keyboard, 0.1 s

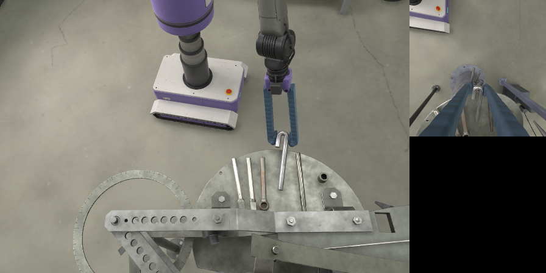R 193 1079 476, 14 94 -30, 95 -22 -24, 45. Camera 1894, -9 90 42, 100 10 0

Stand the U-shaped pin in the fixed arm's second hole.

> d6 r13 s5 i3 e3 l5 x10
